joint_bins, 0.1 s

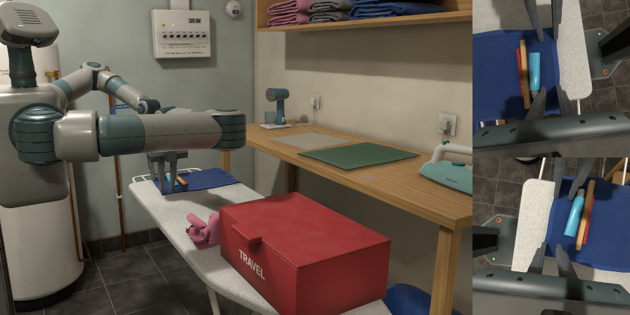R joints 88 13 -93 116 -96 75 14, 455 90 897, 0 22 -97, 100 0 0, 26. L joints 113 56 -124 129 -83 57 -25, 467 234 897, 0 -26 -97, -100 0 0, 26. Torso joints 663. Base. Camera 38 -1261 1369, 44 86 -25, 89 -46 -2

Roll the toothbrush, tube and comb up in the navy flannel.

128 128 128 128 128 128 128 52 128 128 128 128 128 128 128 53 128 128 128 128
